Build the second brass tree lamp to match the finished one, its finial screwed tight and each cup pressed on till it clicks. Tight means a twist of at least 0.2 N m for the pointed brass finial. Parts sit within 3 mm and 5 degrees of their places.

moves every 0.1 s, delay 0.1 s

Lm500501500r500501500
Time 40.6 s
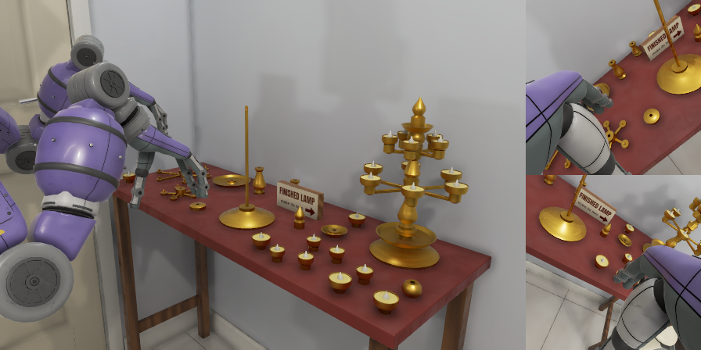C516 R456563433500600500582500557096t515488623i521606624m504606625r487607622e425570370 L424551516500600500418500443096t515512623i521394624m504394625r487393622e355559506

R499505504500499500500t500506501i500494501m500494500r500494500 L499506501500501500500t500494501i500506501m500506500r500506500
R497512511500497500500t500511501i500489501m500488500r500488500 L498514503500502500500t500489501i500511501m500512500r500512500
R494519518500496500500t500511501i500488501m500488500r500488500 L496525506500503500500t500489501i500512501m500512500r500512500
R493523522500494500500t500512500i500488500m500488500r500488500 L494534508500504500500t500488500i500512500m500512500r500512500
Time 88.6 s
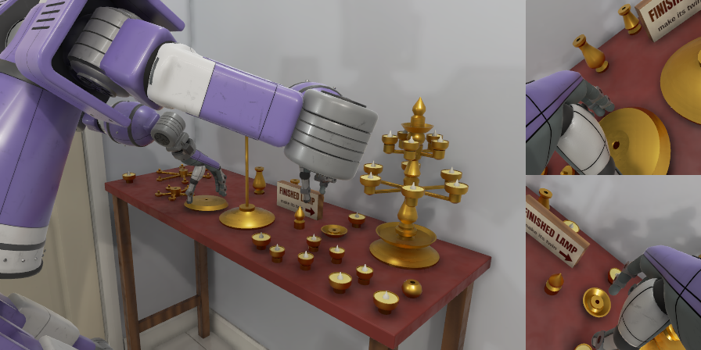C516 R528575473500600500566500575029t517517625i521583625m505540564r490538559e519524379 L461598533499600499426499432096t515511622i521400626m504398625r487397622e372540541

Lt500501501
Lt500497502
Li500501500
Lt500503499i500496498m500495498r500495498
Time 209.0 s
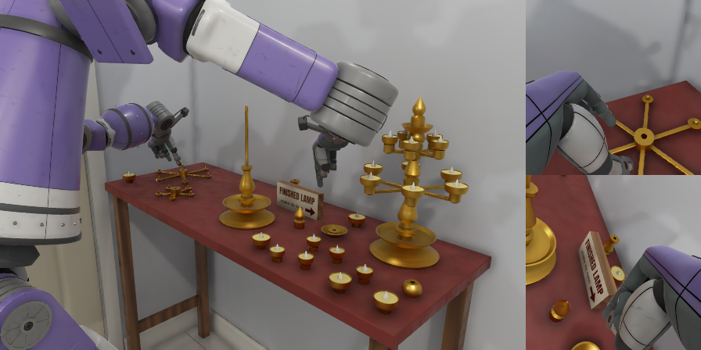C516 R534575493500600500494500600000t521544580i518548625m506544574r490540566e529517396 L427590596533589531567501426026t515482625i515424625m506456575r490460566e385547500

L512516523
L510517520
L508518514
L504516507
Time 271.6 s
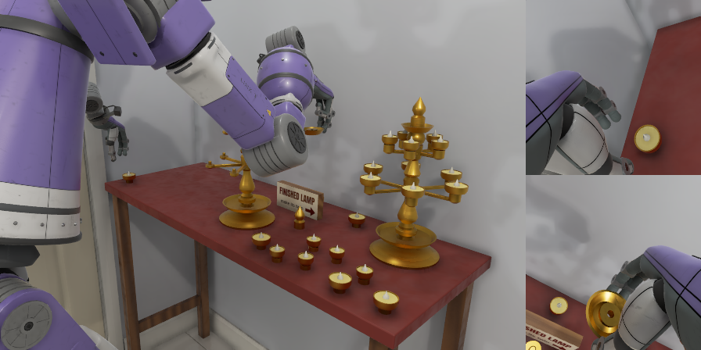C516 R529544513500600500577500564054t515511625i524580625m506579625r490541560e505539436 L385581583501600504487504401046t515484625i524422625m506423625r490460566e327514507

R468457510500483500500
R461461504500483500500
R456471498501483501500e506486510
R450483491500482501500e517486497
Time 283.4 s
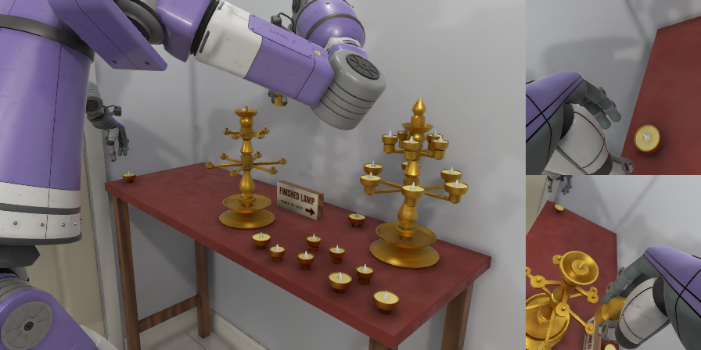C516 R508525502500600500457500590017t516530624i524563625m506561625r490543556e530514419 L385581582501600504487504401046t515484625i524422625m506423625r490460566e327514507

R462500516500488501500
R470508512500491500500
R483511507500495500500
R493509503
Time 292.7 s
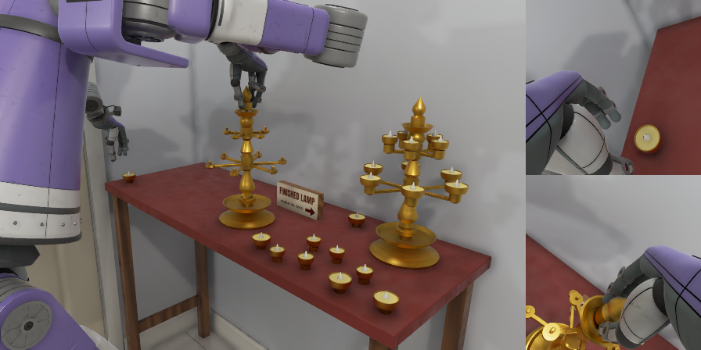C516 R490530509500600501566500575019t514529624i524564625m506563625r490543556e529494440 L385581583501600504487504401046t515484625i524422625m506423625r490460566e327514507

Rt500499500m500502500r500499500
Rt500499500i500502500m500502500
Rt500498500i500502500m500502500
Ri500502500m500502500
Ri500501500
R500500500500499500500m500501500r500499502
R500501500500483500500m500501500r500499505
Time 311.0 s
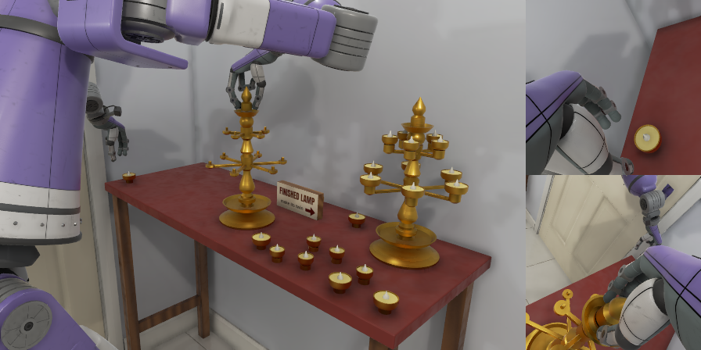C516 R490531509499600500403499525027t515526624i524567625m507567625r490540566e531495434 L385581582501600504487504401046t515484625i524422625m506423625r490460566e327514507

R500500500500447499500
R500499501500457500500e478492536
R500499500499477500500
hold
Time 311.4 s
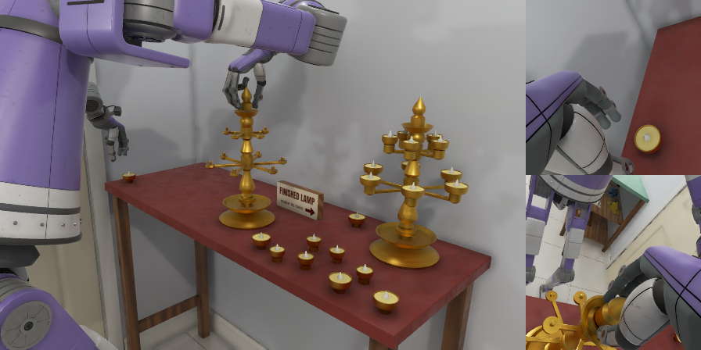C516 R489531510498600500409499459027t515526624i524567625m507567625r490540566e522494451 L385581583501600504487504401046t515484625i524422625m506423625r490460566e327514507

hold
R500500500500500499500
Rt500506500i500496500m500495500
hold
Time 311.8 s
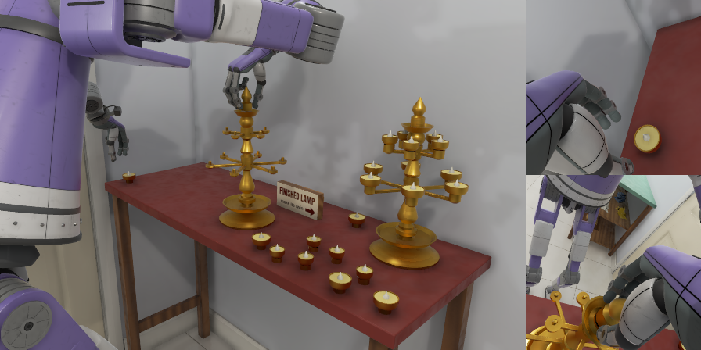C516 R490531509499600500409499458027t515526624i524567625m507567625r490540566e521493453 L385581582501600504487504401046t515484625i524422625m506423625r490460566e327514507

Rt500503500m500495500
Rt500500499i500496500m499500500
R499501500500510500500i500496500
R500501501500530499500t501502499i499500500m500499499
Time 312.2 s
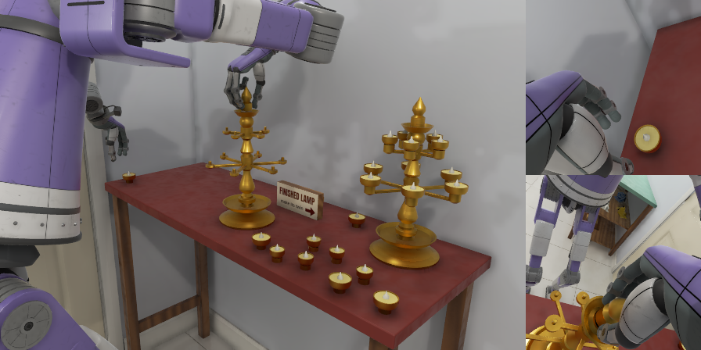C516 R489531509500600499409499459022t515527625i524563625m506564626r490540566e521493453 L385581582501600504487504401046t515484625i524422625m506423625r490460566e327514507

R501500500500546500500t501508499i499500500m500497499
R501500499500552500500t501513498i499497499m500495499r500500497e524503455
R501500499501553500500t501514497i499493498m500493498
R500500500501553501500r500500497
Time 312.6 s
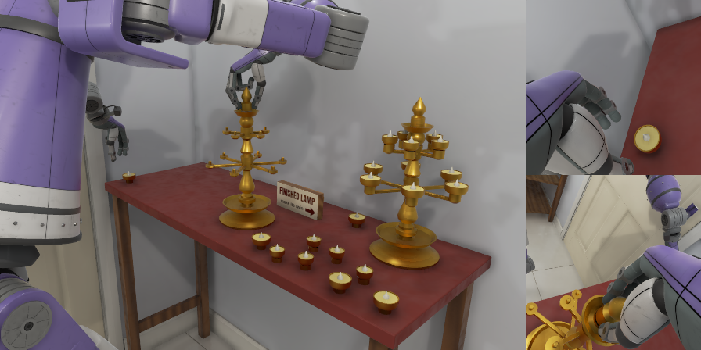C516 R490531509501600499403501523019t514530624i524564626m506564625r490540564e529495440 L385581582501600504487504401046t515484625i524422625m506423625r490460566e327514507

R500500500501554501500i499492497m500492497r500500497
R500500499500551501500t503513497e509490472
R499500499500549500500r500500497
R499500499501548500500e501503493
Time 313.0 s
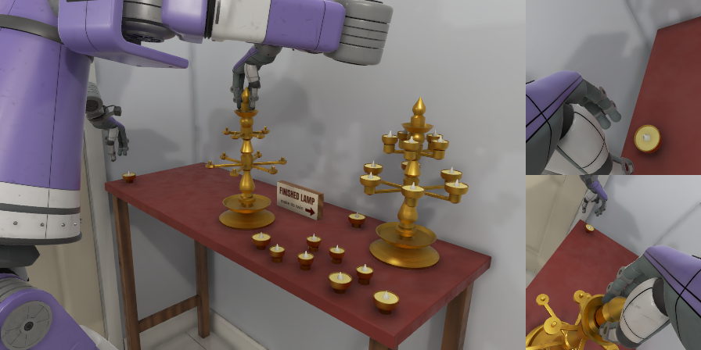C516 R490531509500600499447501585018t513530624i524564625m507563625r490540561e535492425 L385581583501600504487504401046t515484625i524422625m506423625r490460566e327514507

R499500499501549500500i498493498r500501497
R499500500500550500500
R499500500500552500500
R499500500501553500500t505513496r500501498e487500538
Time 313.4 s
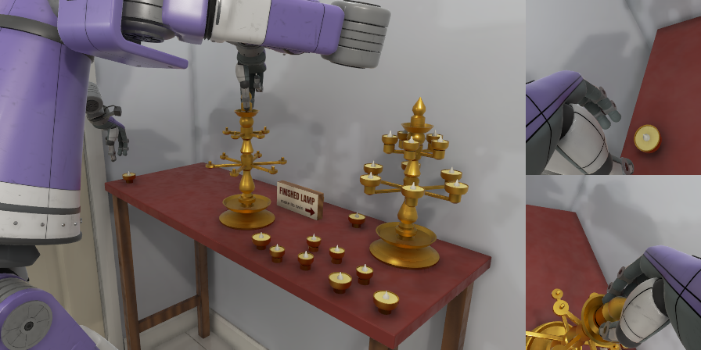C516 R490531509499600499518501598018t513530624i524564625m506563625r490541558e534494426 L385581582501600504487504401046t515484625i524422625m506423625r490460566e327514507

R499500500500547499500
R499500500500528499500
R500500501500510499500r500502499
hold
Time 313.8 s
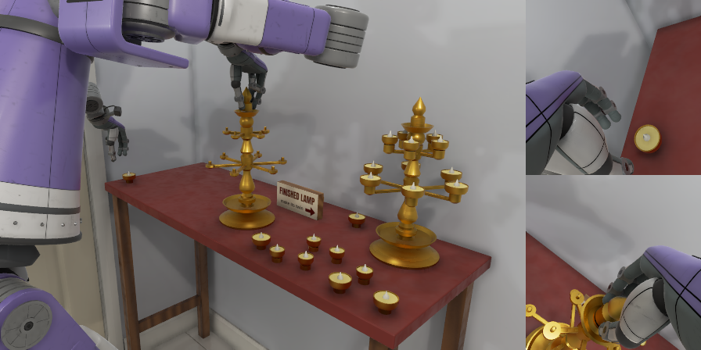C516 R490531509499600501566500575018t514530624i524564625m506562625r490542556e529494439 L385581583501600504487504401046t515484625i524422625m506423625r490460566e327514507

hold
Rt502509498i499495499m500496499
Rt501503500i500499500m500499500r500499500
R499500500t500499500i500501500m500501500
Rt500499500i500502500m500501500
Rt500498500i500502500m500502500
Rt500498500i500502500m500502500
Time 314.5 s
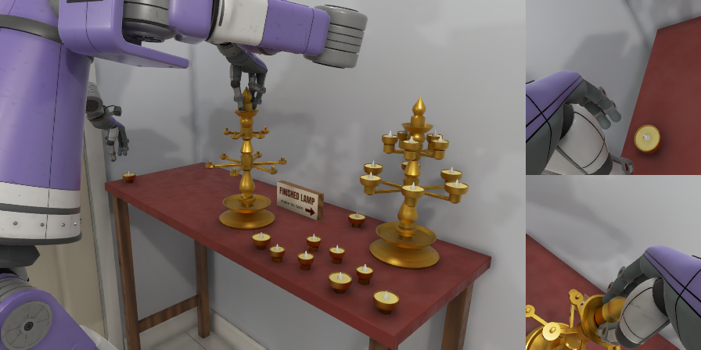C516 R490531509500600501567500575022t514528625i524566625m506564626r490543555e529494440 L385581583501600504487504401046t515484625i524422625m506423625r490460566e327514507

Rt500498500m500502500
Rm500502500
hold
Rm500502500r500499503
R500500500500495500500t501500500r500498506
R500500500500476500500r500498508e510495479
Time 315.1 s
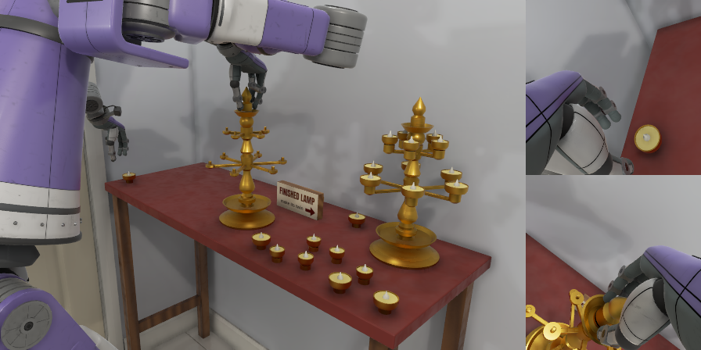C516 R489531509500600501565500576027t514526625i524567625m506568626r490541558e529494439 L385581583501600504487504401046t515484625i524422625m506423625r490460566e327514507

R501500500500457500500
R501500499500449500500r500500504
R501500499500447500500r500500503
R501499501500449501500
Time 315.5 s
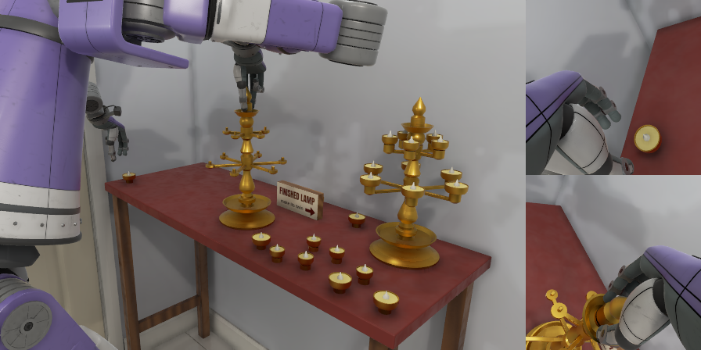C516 R489531509501600499510500599027t515526625i524567625m506568626r490540564e534493428 L385581582501600504487504401046t515484625i524422625m506423625r490460566e327514507

R500499501500450501500
R500499501501450501500
R501500501501450501500e496502514
R501500501500449501500
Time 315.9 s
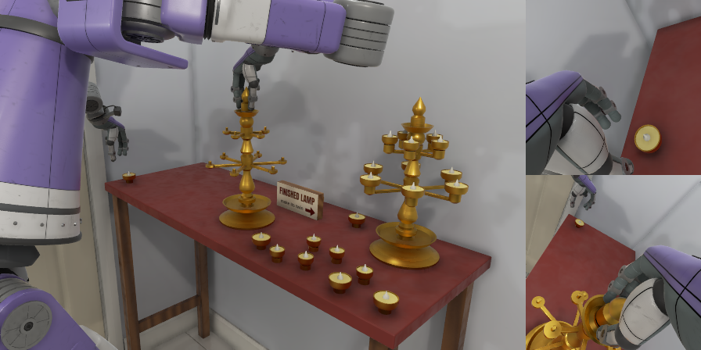C516 R490531509501600500440501580027t515526625i524567625m506568626r490540566e535493424 L385581582501600504487504401046t515484625i524422625m506423625r490460566e327514507

R500500501500448501500
R499501500500448501500
R499500500500448500500
R500500500500448499500e478492545
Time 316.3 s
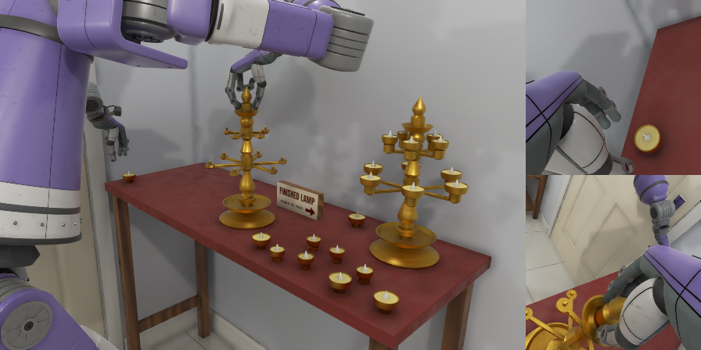C516 R490531509499600500401499515027t515526625i524567625m506568626r490540566e530495437 L385581582501600504487504401046t515484625i524422625m506423625r490460566e327514507

R500500500499450499500
R500499500499466499500
hold
hold
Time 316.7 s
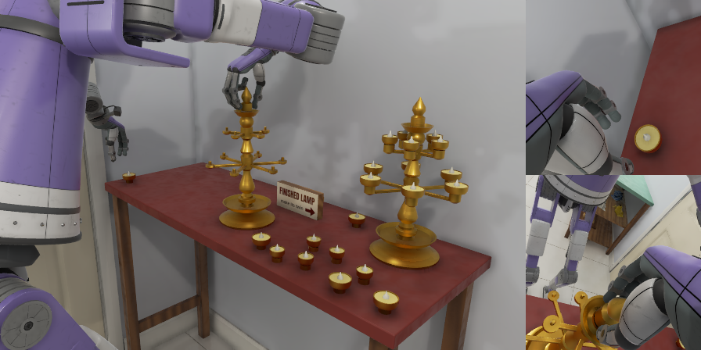C516 R489531509499600500409499458027t515526625i524567625m506568626r490540566e522493452 L385581583501600504487504401046t515484625i524422625m506423625r490460566e327514507

R501501499500500499500
R500501500
Rt500503500i500498500m500497500
Rt500506500i500495500m500494500
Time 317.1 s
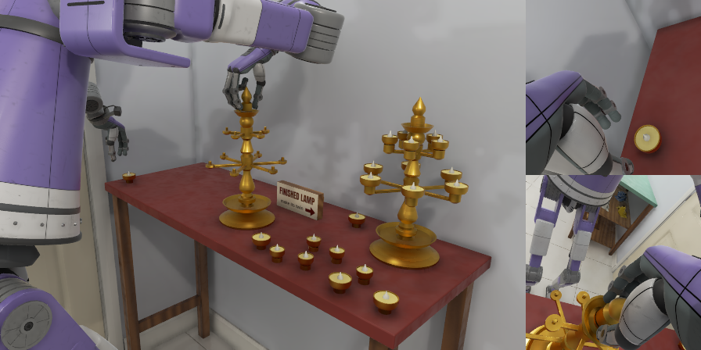C516 R489531509500600500409500458027t515526625i524567625m506568626r490540566e521493453 L385581583501600504487504401046t515484625i524422625m506423625r490460566e327514507

Ri500495500
Rt500501500i500495500m500494500
Rt500504499i500499500m500497499
Rt501509498i499497499m500495498r500500499
Rt501515496i499496498m499494497r500500497
Rt501516496i499495498m499493497
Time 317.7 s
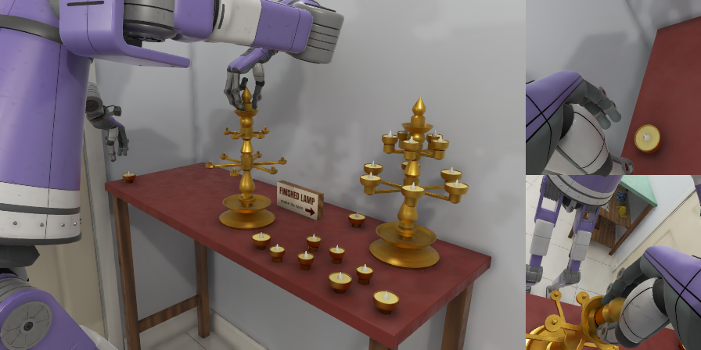C516 R489531509500600500409500458020t515528625i524563626m507563626r490540566e521493453 L385581582501600504487504401046t515484625i524422625m506423625r490460566e327514507

R500500500500502500500i499494498m499492496r500500497
R500500500500520500500t501515496m500492497r500500497
R500500500500540500500
R500500500500550500500r500500497e524503458
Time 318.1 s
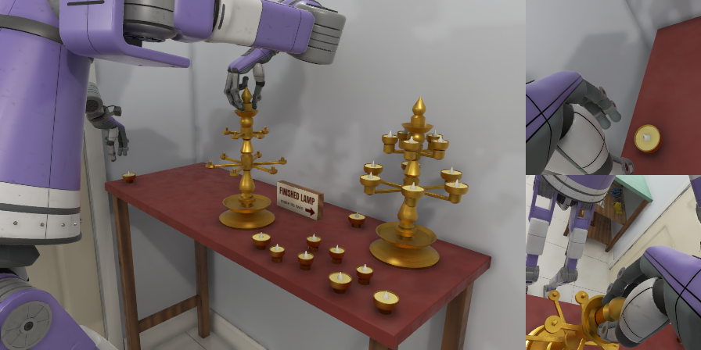C516 R490531509500600500405500469019t515529625i524562625m506563626r490540562e523493450 L385581583501600504487504401046t515484625i524422625m506423625r490460566e327514507

R500500500500553500500
R501500500501553500500r500501497
R501500500501552501500
R501500500501550501500
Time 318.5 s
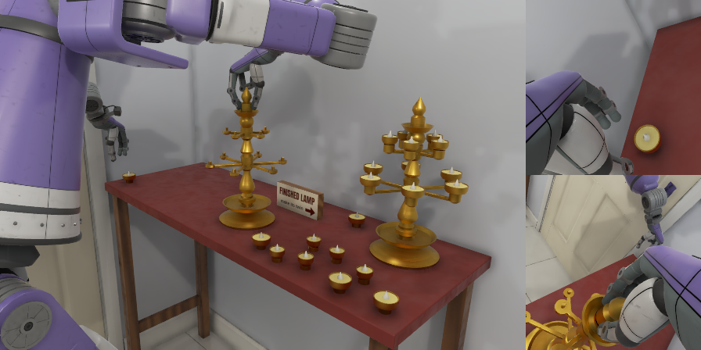C516 R490531509501600499410501543019t515529625i524562625m506563626r490541559e532494433 L385581582501600504487504401046t515484625i524422625m506423625r490460566e327514507

R500500500500549501500r500501498e507490477
R500500500500548500500e504496487
R500500500501548500500
R500500500501550500500e497507509
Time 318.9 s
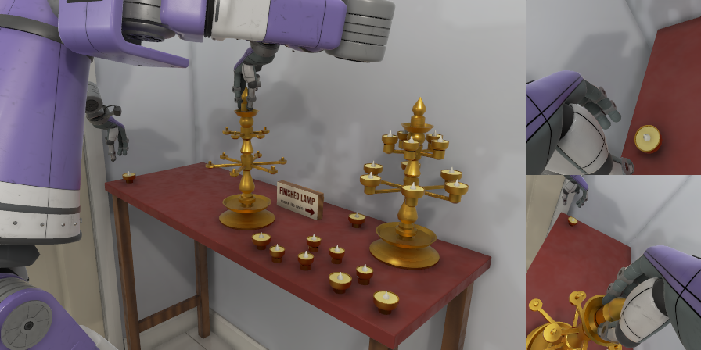C516 R489531509500600499461501592018t515529625i524562625m506564626r490542556e535492423 L385581583501600504487504401046t515484625i524422625m506423625r490460566e327514507

R500500500500551500500
R500501500500552500500
R500501500500552500500e486498541
R500500500500542500500
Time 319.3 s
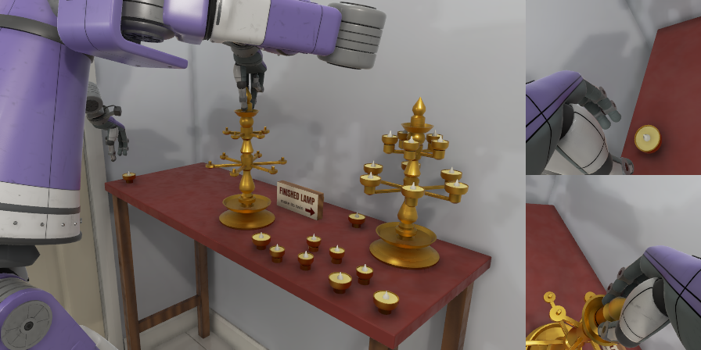C516 R489531509499600501534500594018t515530625i524563625m506564626r490542556e533495431 L385581583501600504487504401046t515484625i524422625m506423625r490460566e327514507

R500500500499521499500
hold
hold
hold
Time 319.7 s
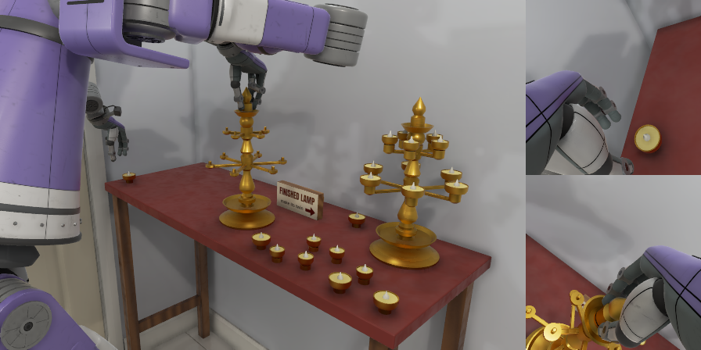C516 R489531509500600501567499575018t515529625i524562625m506564626r490542556e529494440 L385581583501600504487504401046t515484625i524422625m506423625r490460566e327514507

Rt501507498i500497499m500495498
Rt499500500i500499500m500499500
Rt500499500i500501500m500501500
Rt500499500i500502500m500502500
Rt500498500i500503500m500502500
Rt500498500i500503500m500503500
Rt500497500i500503500m500503500
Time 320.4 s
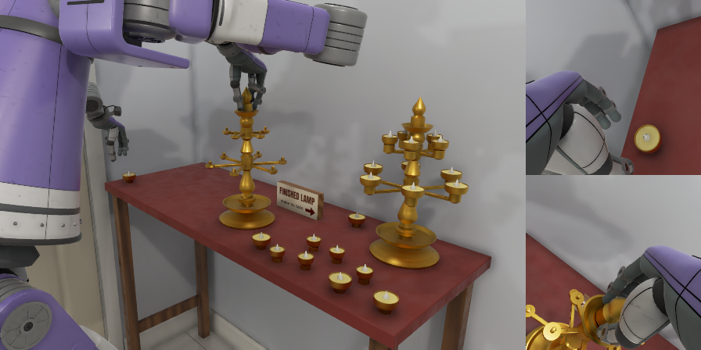C516 R489531509500600500566500575024t515527625i524565625m506566626r490542556e529494440 L385581582501600504487504401046t515484625i524422625m506423625r490460566e327514507

Rt500498500r500499504
Rt500500499m500501499r500499505
Rm500500499r500499505
R500500500500489500500r500499506
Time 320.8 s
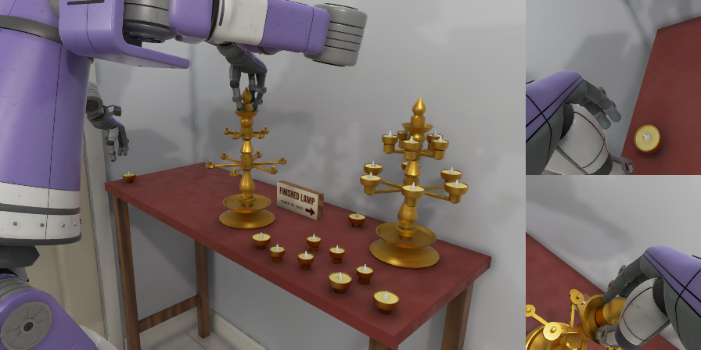C516 R489531509500600500566500575028t515525624i524568625m506568626r490541560e529494440 L385581582501600504487504401046t515484625i524422625m506423625r490460566e327514507

R500500500500468500500r500499505
R501500499500453500500e516495460
R502500499500448500500
R501500500500448501500r500500501
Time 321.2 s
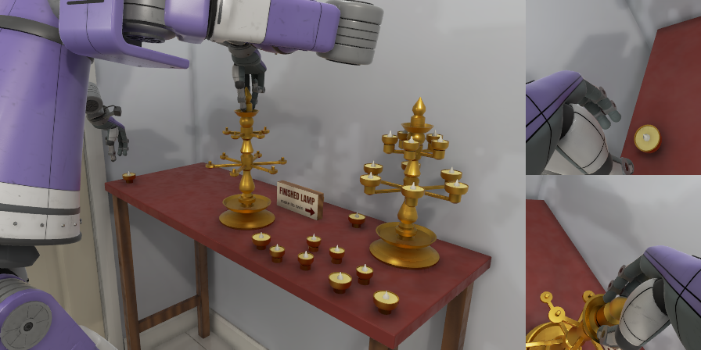C516 R490531509501600500522500597027t515526624i524568625m506568625r490540565e533493431 L385581582501600504487504401046t515484625i524422625m506423625r490460566e327514507

R500500501501449501500
R501499501501449501500
R501499501500450501500
R500499501500450501500
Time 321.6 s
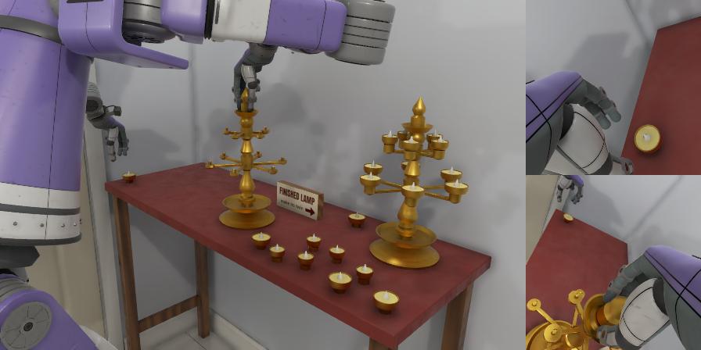C516 R490531509501600499449501586027t515526624i524568625m506568625r490540566e535492423 L385581582501600504487504401046t515484625i524422625m506423625r490460566e327514507

R500500501500449501500
R500500501500448501500e487502535
R500500500500448500500
R499499500500447500500
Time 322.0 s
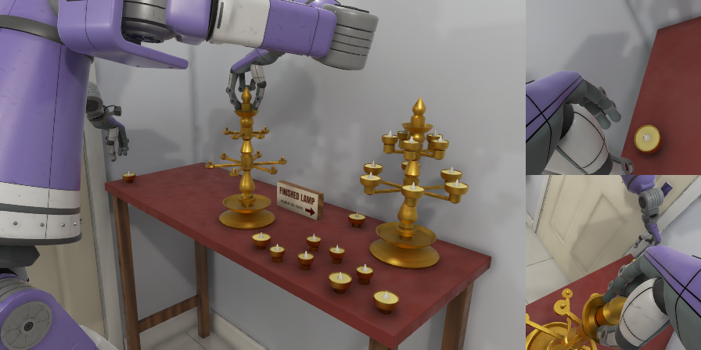C516 R490531509499600500404499527027t515526624i524568625m506568625r490540566e532495434 L385581583501600504487504401046t515484625i524422625m506423625r490460566e327514507

R499501500500447500500
R500500501500456499500
R500500500499475499500
R500500499499493499500
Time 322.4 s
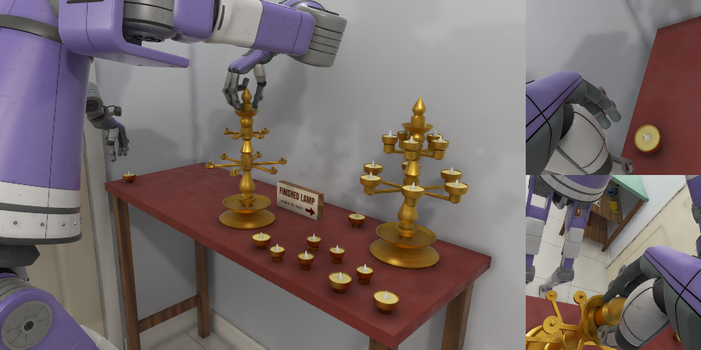C516 R489531510499600500409499460027t515526624i524568625m506568625r490540566e522494451 L385581583501600504487504401046t515484625i524422625m506423625r490460566e327514507

hold
R501500500500500499500
Rt500503500i500496500m500495500e501495500
Rt500509500
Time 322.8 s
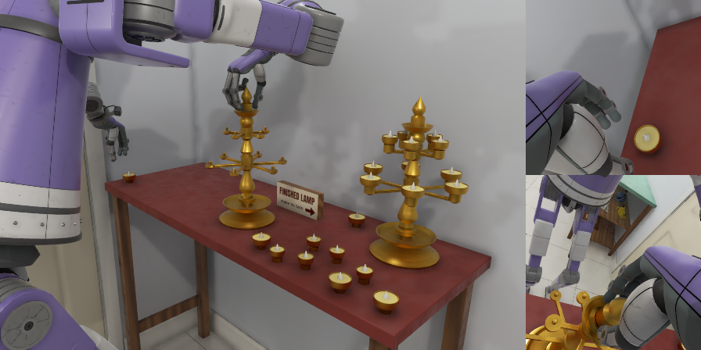C516 R489531509499600500409499458026t515526624i524567625m506568625r490540566e521493453 L385581582501600504487504401046t515484625i524422625m506423625r490460566e327514507

Rt500504500i500495500m500495500
Rt500498500i500495500m500495500
R500500500500508500500t501502499i499499499m500498499
R500501500500528499500t501509498i499497499m500497498r500500498
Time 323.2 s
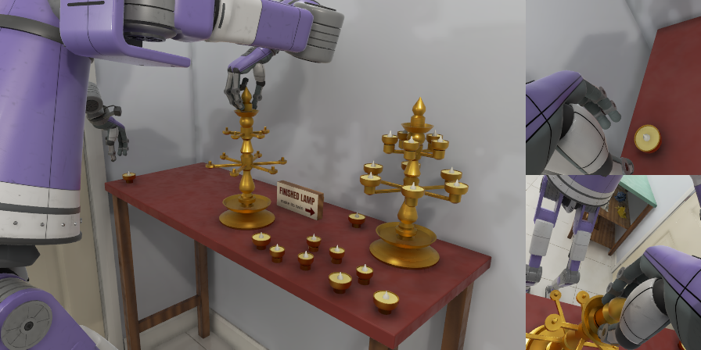C516 R489531509499600500409499459021t514527624i524563626m506563626r490540566e521492453 L385581582501600504487504401046t515484625i524422625m506423625r490460566e327514507

R501501500500545499500t502515497i499496499m500496498r500500497
R501500499500552500500t502515496e524503456
R500500499500553501500t503513497i499494498m499494498r500500497
R500500499501553501500i499493498r500500497
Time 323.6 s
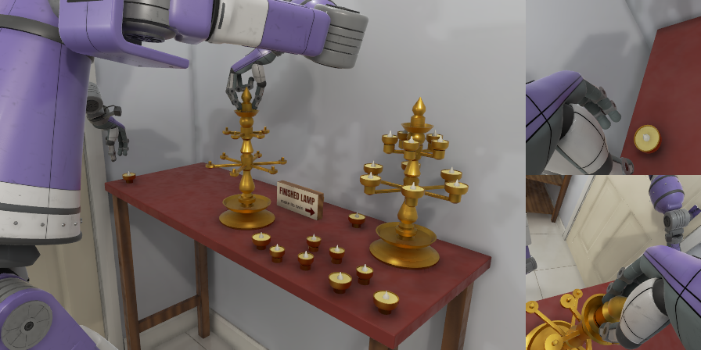C516 R490531510501600499403501523019t513530624i524564626m507563625r490540563e529494440 L385581582501600504487504401046t515484625i524422625m506423625r490460566e327514507

R500500499501552501500
R499500499501551501500r500500497
R499500499501548500500
R499500499500547500500r500501497
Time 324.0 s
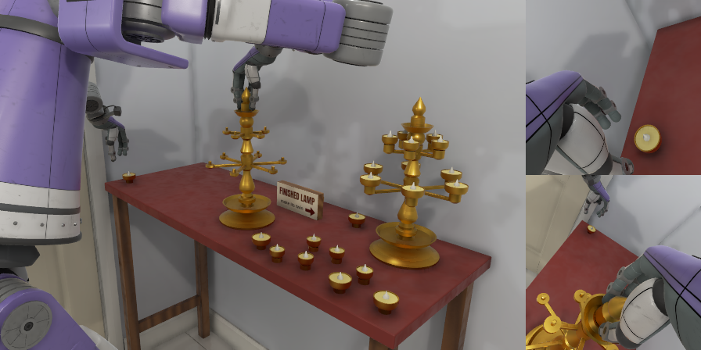C516 R490531509500600500444500583018t514530624i524564625m506563625r490540560e535493425 L385581582501600504487504401046t515484625i524422625m506423625r490460566e327514507

R499500500500548500500e499504502
R499500500501550500500
R499500500501553500500r500501498
R499501500500553500500e488500537
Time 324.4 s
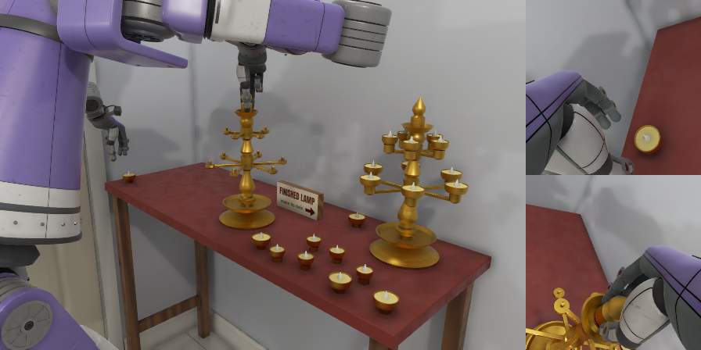C516 R490531509500600500514500599018t514530624i524564625m506563625r490541557e534493425 L385581582501600504487504401046t515484625i524422625m506423625r490460566e327514507

R499500501500550499500
R499500501501533499500r500502499e488498530
R499500501501514499500
hold
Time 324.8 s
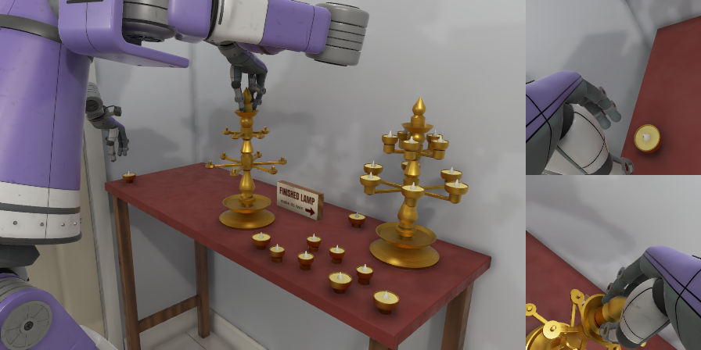C516 R490531509500600501566500575018t513530624i524563625m506562625r490543555e530494439 L385581582501600504487504401046t515484625i524422625m506423625r490460566e327514507

hold
Rt503510497i499495498m500496498
Rt501504499i499498499m500499499
Rt500499500i500501500m500501500
Rt500499500i500501500m500501500
Rt500498500i500502500m500502500
R500500500t501498500i500503500m500502500
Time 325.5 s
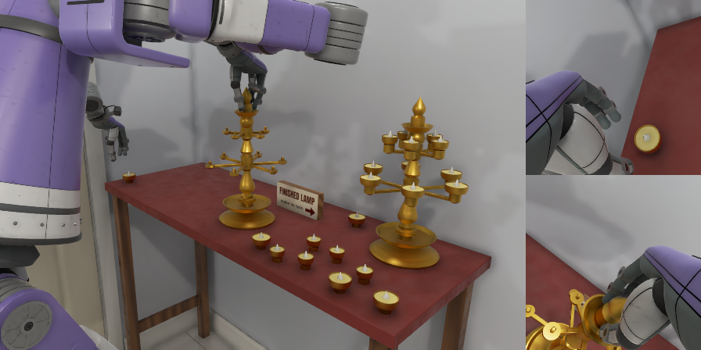C516 R490531509500600501566499575022t513527624i524565625m506564625r490544555e529493440 L385581582501600504487504401046t515484625i524422625m506423625r490460566e327514507

Rt501498500m500503500
Rm500502500
R500500500500498500500i500501500m500502500r500498504
R500500500499481500500t501500500r500499505
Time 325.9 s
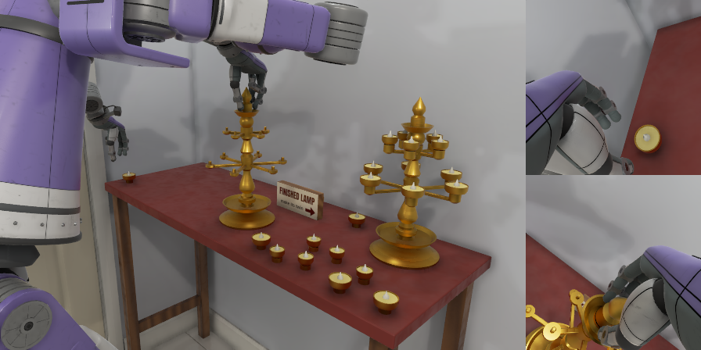C516 R490531509500600501566499575026t513525624i524567625m506567625r490544555e529493440 L385581583501600504487504401046t515484625i524422625m506423625r490460566e327514507

R500500500499460500500r500499505
R501500499500449501500t501500500m501500500r500499506
R501500499500447501500m501500500
R501500500501448501500r500499504e508495473
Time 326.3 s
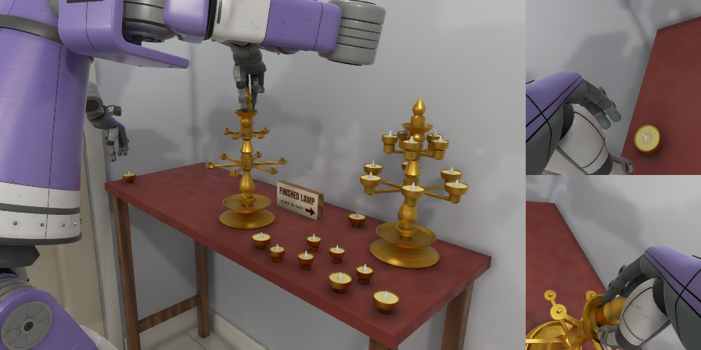C516 R489532509500600499514501599027t514525624i524568625m506568625r490541562e533493429 L385581582501600504487504401046t515484625i524422625m506423625r490460566e327514507

R500500501501450501500r500499503
R501499501501450501500
R501499501501450501500
R501500501500450501500
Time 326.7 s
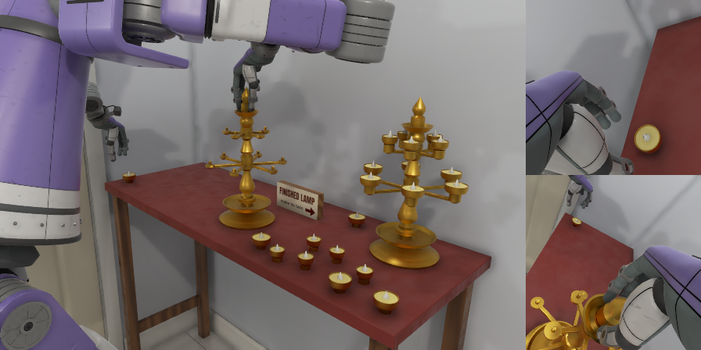C516 R490531509500600500442500582027t514525624i524568625m507568625r490540566e535492423 L385581582501600504487504401046t515484625i524422625m506423625r490460566e327514507

R500500501500449500500
R499500500500447500500
R499500500500446500500e481499543
R500500500500447500500
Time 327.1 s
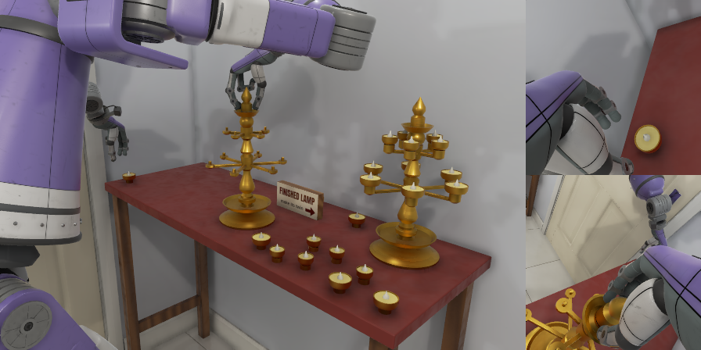C516 R490531509499600500400499509027t514525624i524568625m507568625r490540566e529494440 L385581583501600504487504401046t515484625i524422625m506423625r490460566e327514507

R500500500499449499500
R499501500499462499500
R500500500499483499500
R501500500
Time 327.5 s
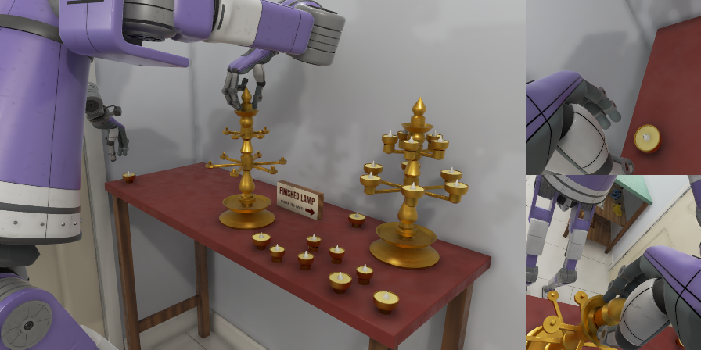C516 R489531509499600500409499459027t514525624i524568625m507568625r490540566e522493452 L385581583501600504487504401046t515484625i524422625m506423625r490460566e327514507

R501500500500500499500
Rt501501500i500499500
Rt501505500i500495500m500496500
hold
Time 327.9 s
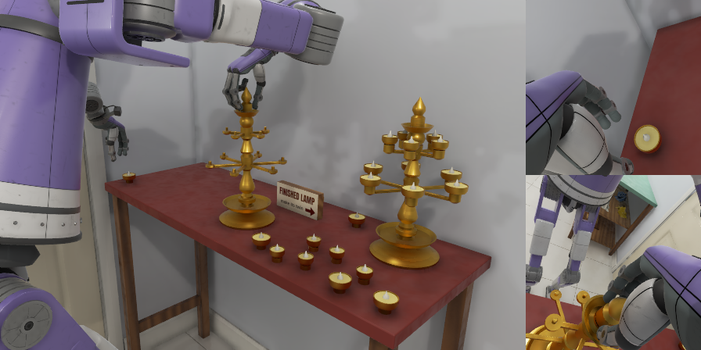C516 R489531509500600500409500458026t515526624i524567625m507567625r490540566e521493453 L385581582501600504487504401046t515484625i524422625m506423625r490460566e327514507

Rt500504500i500495500m500496500
Rt500499500i499500500
R500500500500515500500t500504499i499498499r500500499e509500488
R500501500500537500500t501510497i499495498m500496498r500500497
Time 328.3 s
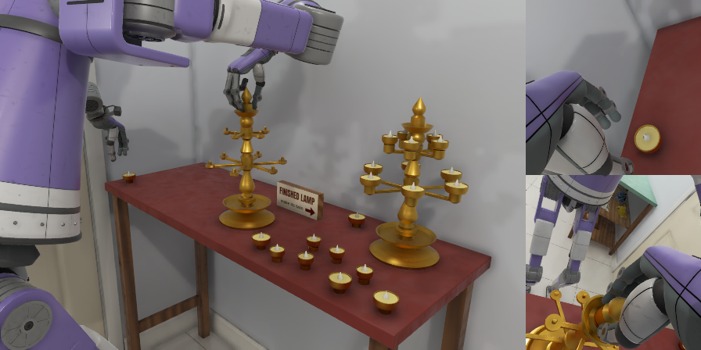C516 R489531509500600500408500460022t515527625i524564626m507564625r490540566e521493453 L385581583501600504487504401046t515484625i524422625m506423625r490460566e327514507

R501500499500549500500t501514496i499493498m499495498
R501500499500553500500r500500497e524501454
R500500499500553500500t504512497r500500497
R500500499501552501500i499493498
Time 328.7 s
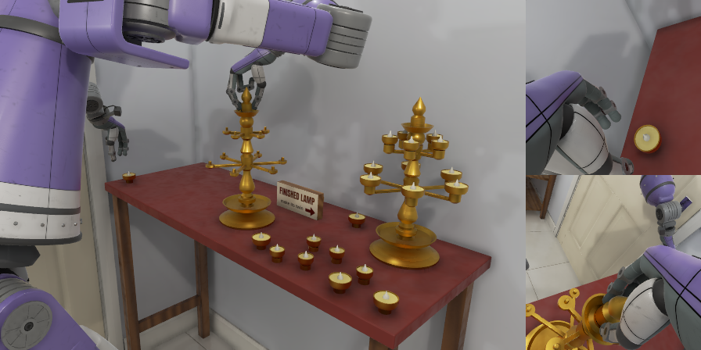C516 R490532510501600499405501530018t513530624i524564625m506563625r490540563e530494438 L385581582501600504487504401046t515484625i524422625m506423625r490460566e327514507

R500500499501551501500r500500497
R499500499501549501500r500500497
R499500499501549500500
R499500499500548500500r500501497e500503496
